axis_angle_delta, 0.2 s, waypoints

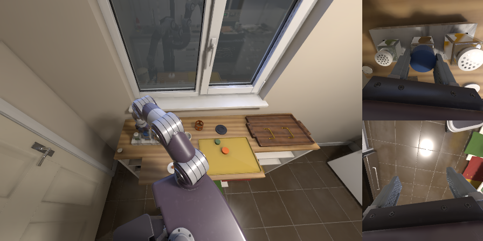R 237 -498 1083, 0 0 -100, 0 100 0, 94. L -79 644 962, 0 1 -100, 81 -59 -1, 47. Base. Head 67 52. Camera -31 71 1764, 25 57 -78, 92 -40 0

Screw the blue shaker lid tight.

right position: 0.0 0.0 0.0
left position: 0.0 0.0 0.0; rotation: 0.00 0.00 -1.00 29.3; gripper: 3.9
base: 0.0 0.0 0.0
head: -0.1 0.0
